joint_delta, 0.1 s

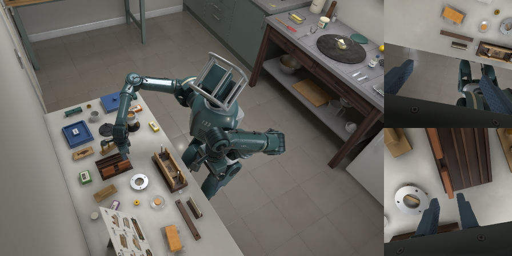R joints 102 28 -108 88 -79 78 -121, 504 -121 141, -1 -1 -100, -3 -100 1, 30. L joints 1 145 20 75 145 -115 8, 326 373 550, 0 0 -100, 0 -100 0, 110. Torso joints 402. Base. Camera 715 775 1449, -38 -53 -76, -86 49 9

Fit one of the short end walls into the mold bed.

R483500495492488485473500 L501500500500500500500500 B500500500
